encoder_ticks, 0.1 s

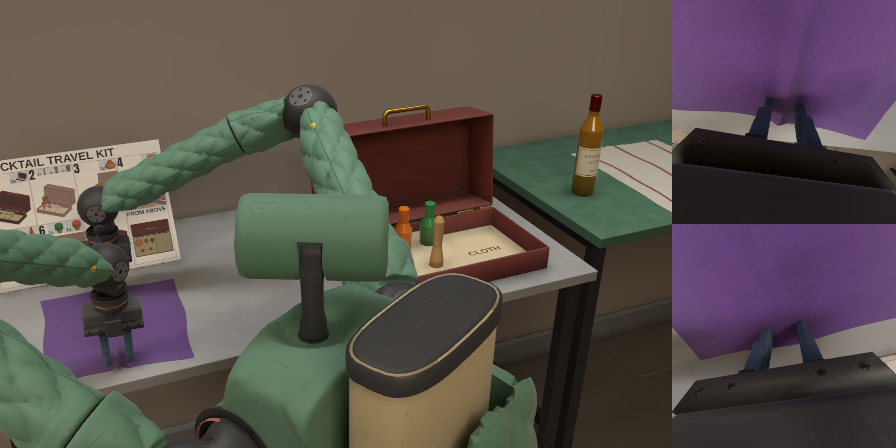R joints -58 146 46 96 116 -65 81, 829 -213 13, 0 0 -100, 58 82 0, 34. L joints 123 18 -121 117 -69 60 50, 607 -58 13, 0 0 -100, -58 -82 0, 30. Torso joints 448. Base. Camera -517 701 956, 54 -71 -45, -79 -61 0
1392,3714,2569,3142,3366,1312,2975,34,3443,2251,666,3381,1264,2729,2615,30,448,0,0,2048

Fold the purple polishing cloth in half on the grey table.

1392,3716,2566,3141,3364,1311,2977,29,3441,2251,665,3381,1262,2728,2616,25,448,0,0,2048
